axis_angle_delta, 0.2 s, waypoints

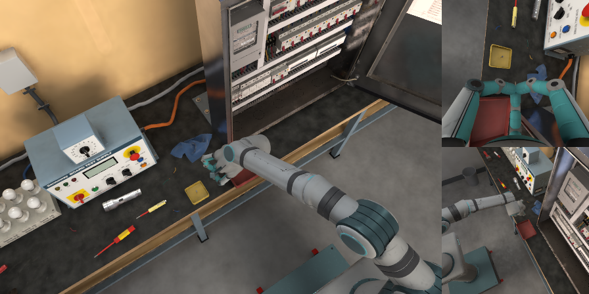R 709 185 892, 38 41 -83, 90 -37 23, 0, tips 0 -9 161, 9 5 161, -9 5 162. Camera 231 382 2040, 42 -21 -88, -53 -85 -4

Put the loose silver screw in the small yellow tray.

position: 0.4 3.3 -3.6; rotation: -0.86 0.42 0.29 7.0; gripper: 0.0; thumb: 0.0 0.5 -0.4; index: -0.7 -0.3 -0.5; middle: 0.7 -0.4 -0.6
